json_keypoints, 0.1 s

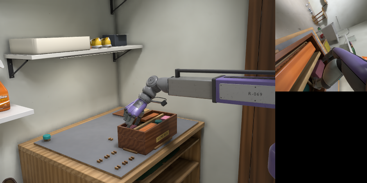R 751 214 108, 38 9 -92, -24 97 0, 34, tips 15 11 122, 15 83 123, 6 36 85, -9 31 76, -18 31 67. Base. Camera -134 923 535, 74 -63 -22, -65 -76 -3
{"arm": {"points": [705.4, 203.3, 218.3, 757.1, 188.4, 107.7, 744.4, 240.4, 107.8], "thumb": [14.8, 11.0, 122.0], "index": [15.0, 83.3, 123.0], "middle": [6.1, 35.8, 84.8], "ring": [-8.7, 31.0, 75.6], "little": [-17.8, 30.8, 66.9]}, "base": [0.0, 0.0, 0.000]}

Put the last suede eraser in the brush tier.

{"arm": {"points": [705.8, 203.5, 231.0, 757.3, 189.0, 120.4, 744.9, 240.2, 120.5], "thumb": [14.8, 12.4, 122.1], "index": [14.6, 84.1, 123.0], "middle": [6.1, 35.8, 86.8], "ring": [-8.4, 31.4, 78.1], "little": [-17.8, 31.8, 68.9]}, "base": [0.2, 0.0, 0.000]}
